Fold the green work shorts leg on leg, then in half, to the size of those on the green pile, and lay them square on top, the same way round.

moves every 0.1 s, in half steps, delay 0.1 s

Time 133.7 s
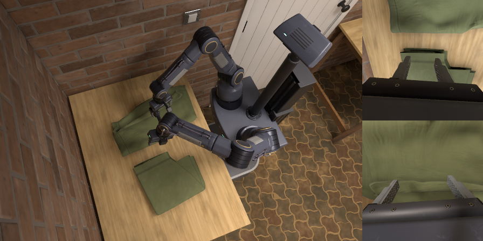C567 R492846410505600500421504438110e540737443 L490821353477597493590524537051e572749322

R500530494501510508500 L550496479507472489500
R501526497502508506500 L542496488507474489500
R502522499501504504500 L534498495505476490500
R501522502501502502500 L527500498505480490500
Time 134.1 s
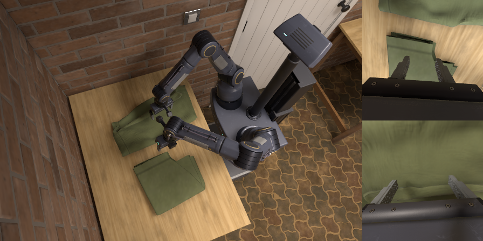C567 R492852409500600501418501443110e538738440 L499820350486599494582515555055e577747320

R501520502 L520498498506482492500
R503516501 L518498498504484494500
R503514501 L515498499503486495500
L509498501
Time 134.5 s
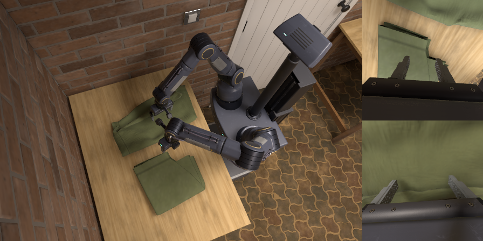C567 R492856409500600501418500443110e536740439 L503820350491600496575509565055e578746320

hold
R502498499 L503500501502500499500
hold
L502498499
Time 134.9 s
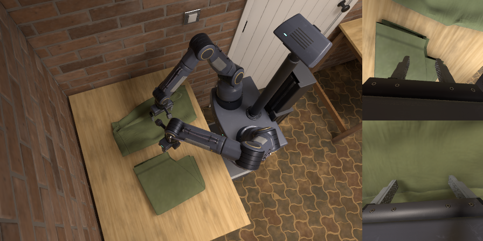C567 R492857409500600501418500443110e536740438 L503820350492600497575508566055e578746320

hold
hold
hold
R501498502 L501498502
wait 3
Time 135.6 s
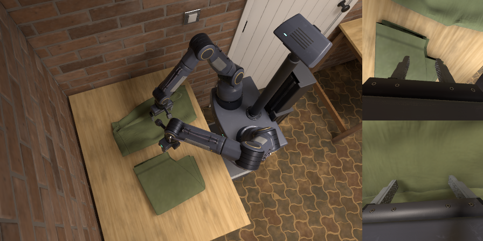C567 R492857409500600501418500443110e536740439 L503820350492600497575508566055e577746320

R501506502
R501512504
R502512506498500501500
R500510506
R499504509
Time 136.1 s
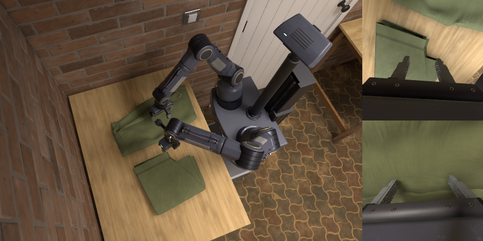C567 R492859410500600500418500443110e535741439 L503820350492600497575508566055e577746320

R497500511
R496498514
R495498516
R494498521
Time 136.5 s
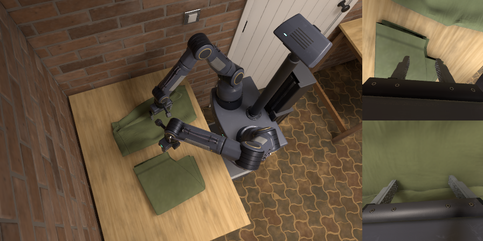C567 R491859413500600500418500443110e534741440 L503820350492600497575508566055e577746320

R493500523
R491500524
R491498524
R492498526
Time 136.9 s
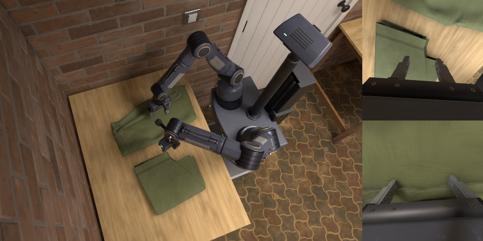C567 R488860418500600500418500443110e533741443 L503820350492600497575508566055e577746320

R492498528
R492498526
R491498524
R493498523
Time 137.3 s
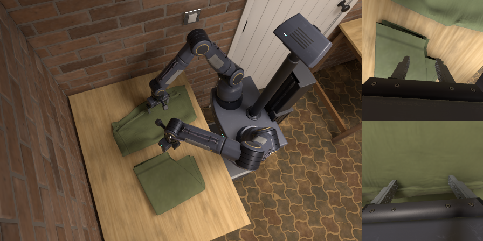C567 R486859423500600500418500443110e533742446 L503820350492600497575508566055e577746320

R494498519
R497500511
R501500504
hold
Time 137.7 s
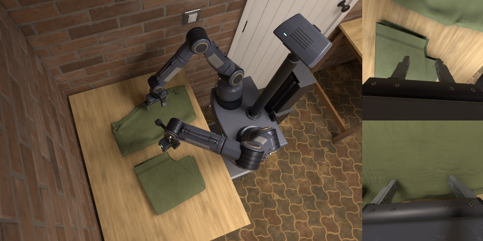C567 R485860426500600500418500443110e532742448 L503820350492600497575508566055e577746320

hold
hold
R502498499
hold
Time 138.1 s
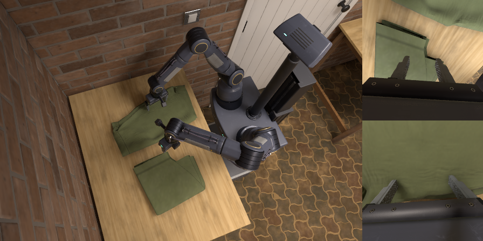C567 R485860426500600500418500443110e532742448 L503820350492600497575508566055e577746320

hold
L500500500
R503494501 L491500505501498504500
R503492501500500500497 L478500509502494508500
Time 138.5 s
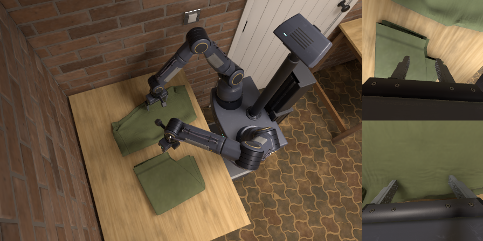C567 R485859426500600500418500443110e532742448 L502820350491600497574508567055e577746320

R503488501 L469502514505490509500
R503488501500500500495 L463504516505488509500
R503486503 L460506519506488511500e474516504
R504486505 L454506521506488513500
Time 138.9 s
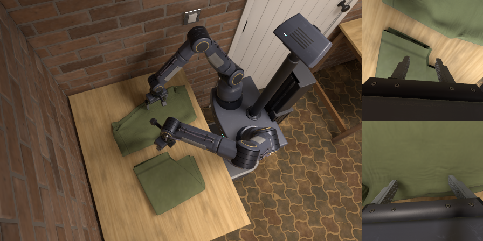C567 R485856427500600500418500443105e534741449 L492822354483599500567511574055e573749322

R504484507 L451508522509486514500
R507484508500500500495 L449508525509486514500
R508482510 L448508528507484515500
R508482510500502500493 L445512531507482516500
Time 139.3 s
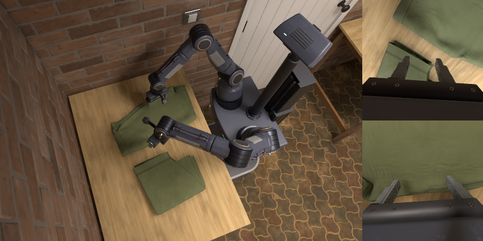C567 R486854428500600500418500443100e536739451 L482824359474597503558513580055e567752324

R511480513500504500500 L442514534509484516500
R516478516500506500492e521488506 L440516536511484515500
R523476520500506500500 L438518541512484517500
R531476524500506500492 L438520543510484518500
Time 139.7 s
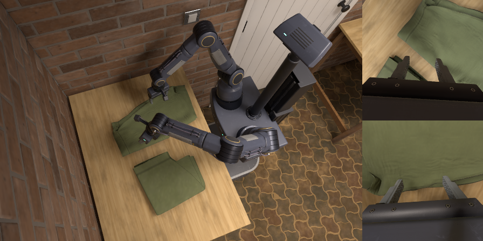C567 R489849432500600500416500446085e541736453 L468827366463593506546513588055e559757330

R537474528500508500500 L439522545509484516500
R542476531500508500493 L440524547512484517500
R543480530500508500500 L442526542512484517500
R541486529502508499495 L449522536511484515500
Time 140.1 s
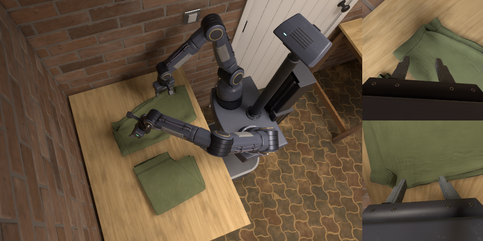C567 R498844439500600500412500452065e550732460 L453834377450586508532510594055e552763338

R540490525502508499500 L457522529509486514500
R537494522500508500497 L463520523508488512500
R536498520500506500500 L469518521508490510500
R533498519500506500497 L473516515507492508500
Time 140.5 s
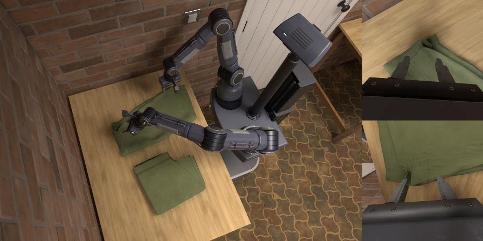C567 R504843444500600500410500457062e557730465 L445838381443582508523507597055e547769345

R533498517500506500500 L477514514507492508500
R530498515500508500500 L480514511506492506500e488524508
R530498513 L486514509506494504500
R527498512500504500496 L487512504506494504500
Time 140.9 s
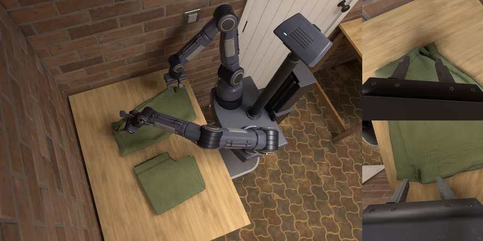C567 R511843448500600500408499461059e562729469 L440842384439579508518503598055e544774347

R525498511500506500500 L491510505506496504500
R521500508 L493506504506496504500
R514500504502502499500
L502500499
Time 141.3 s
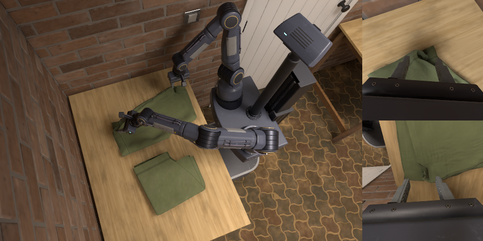C567 R514843450500600500407500464055e565729472 L438843385437577509515500599055e543775348

hold
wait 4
L503498497
hold
hold
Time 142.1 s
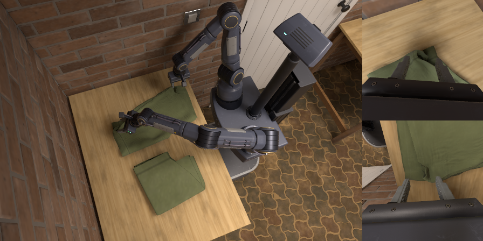C567 R514843450500600500407500464055e565729472 L438843385437577509515500599055e543775348

hold
R499508496500506500500 L501510491501502504493
R496518493500512500496 L498522482501504508483
R493526492500518500500 L496530476502504512500
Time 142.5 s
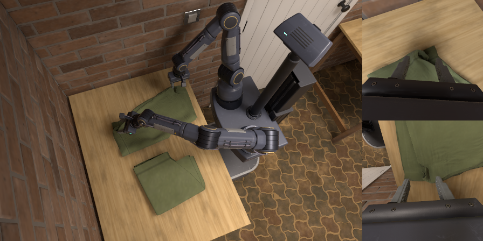C567 R514846449500600500405500468055e563729470 L438846383435575510516501599055e543776346

R496532493500520500495 L496532480504506511473
R499536496500516500500 L496532482503504510500
R499536496500510500500 L495530491502504508494
R499532498500506500500 L494524496
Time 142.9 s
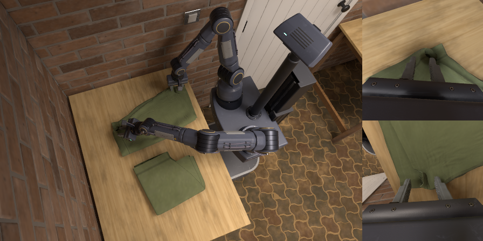C567 R512854448501600500402501480050e554730464 L436854380430570514520500598022e543778344

R502526499 L497518497
R504516499 L499510498
hold
R502498499
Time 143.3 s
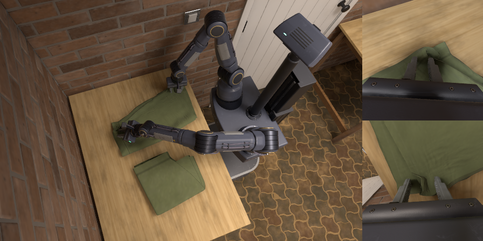C567 R512857448501600500402501480050e551732462 L435856379430570514520500598022e542781344

R502498499498500501490
R502498499500500500490
R502498499501500502490
hold
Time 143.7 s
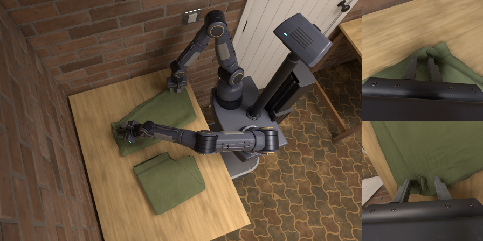C567 R512857448500600500402500480040e551732462 L435856379430570514520500598022e542781344

R504498499500500500490
R504498499500500500490
R502498499500500500485
hold
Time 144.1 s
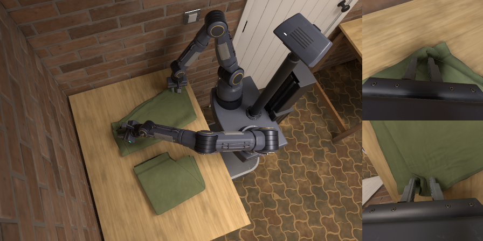C567 R512857448500600500402500480022e551732463 L435856379430570514520500598022e542781344

hold
R502498499500500500478
hold
hold
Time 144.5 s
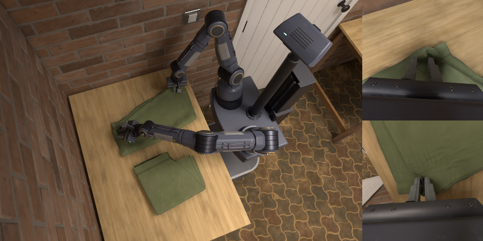C567 R512857448500600500402500480002e551732463 L435856379430570514520500598022e542781344

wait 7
R503498497
hold
hold
hold
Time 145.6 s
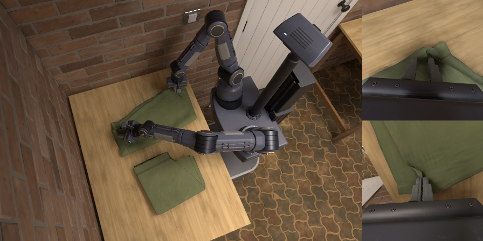C567 R512857448500600500402500480002e551731463 L435856379430570514520500598022e542781344

R504496501 L501498502
R507494502 L497498505
R509492503 L497500509
R512490505 L497500511
R514490504 L495500512
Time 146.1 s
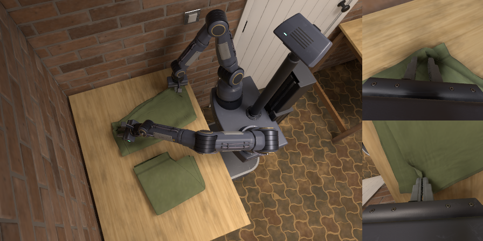C567 R514856449500600499402500480002e553731464 L434857381430570514520500598022e541782346

R514490504 L494500513
R513492506 L494500515
R513494506503500501500 L495500516
R515496506 L491498518499500503500
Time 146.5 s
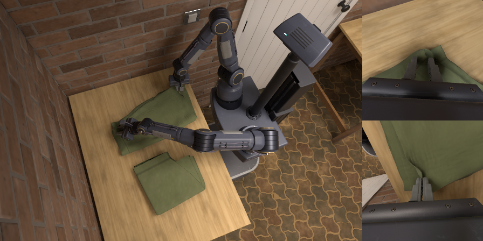C567 R516854450500600500402500480002e556730466 L432857384430570514520500598022e540785348

R515498506 L491498518
R516498505 L491498518501500502497
R516498505 L491498518501500502496
R515500506 L492498520501500502509
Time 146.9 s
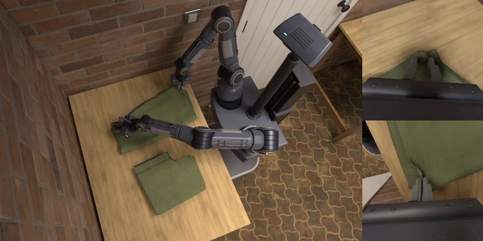C567 R519854451500600500402500480002e559730467 L430857388429569514520500598022e539788352

R515500506 L492498520
R514500504 L491498518
R514502504 L493498517
R512502505 L495498516
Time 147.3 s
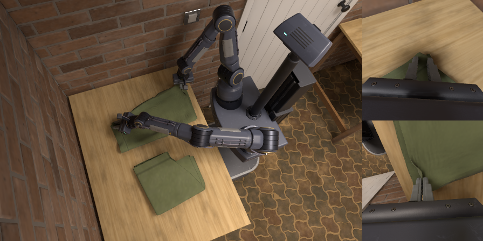C567 R521855453500600500402500480002e560729468 L427857392429569514520500598021e538791356

R511502503 L495498516
R509502501 L495498512
R509502501 L497498509501498502500
hold
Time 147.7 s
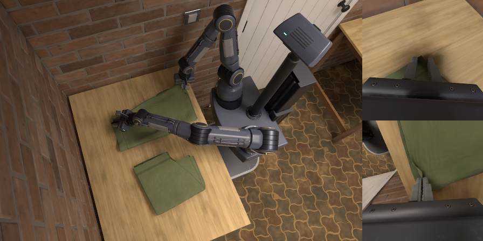C567 R523856453500600500402500480002e560729469 L426857395429569514520500598021e537794359

L501496502
R502498499
hold
hold
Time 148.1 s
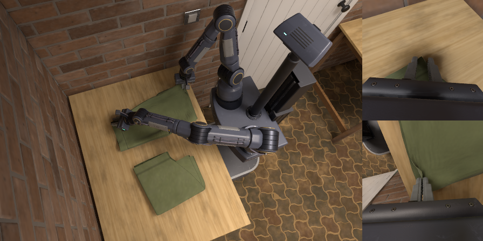C567 R523856454500600500402500480002e560729469 L425857396428568514519500598021e537794359

hold
R502498499500500500525
hold
hold
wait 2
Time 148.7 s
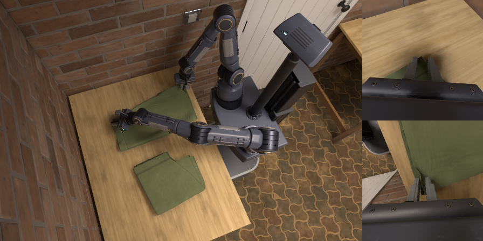C567 R523856454500600500402500480026e560729469 L425857396428568514519500598021e537794359

hold
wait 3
R506486500500500500503 L504488499500500500503
R508474499500500500505 L504476499500500500505
R508466499 L502462499
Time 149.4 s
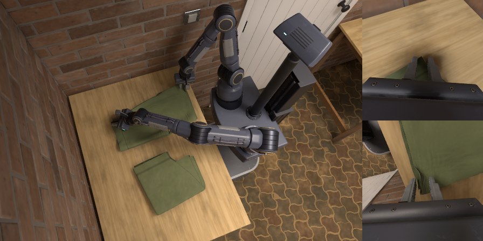C567 R523854454500600500402500480027e564729471 L425856396428568514519500598021e538793359

R506462500500500500508 L504458499500500500510
R502458499500502500500 L507456496500500494500
R495456497500504500504 L515452493499498485505
R485456492500506500500 L529450486499496479500
